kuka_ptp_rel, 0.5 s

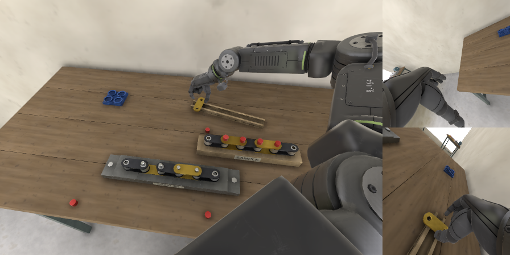R joints 99 70 -118 93 107 -35 -24, 537 -350 47, 0 0 -100, 81 58 0, 24, tips 13 14 105, 12 64 105, 5 37 62, -8 34 55, -17 33 50. L joints 146 81 -121 107 89 -77 26, 475 401 302, 0 0 -100, -100 0 0, 81, tips 13 10 103, 18 -89 104, 3 -90 105, -11 -90 102, -24 -88 86. Torso joints 679. Base. Head -33 51. Camera 117 -41 523, 52 -34 -78, -54 -84 0

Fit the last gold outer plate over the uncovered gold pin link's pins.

R: PTP_REL {A1 -3.34, A2 -0.83, A3 -0.03, A4 -1.09, A5 0.39, A6 3.06, A7 -1.36}
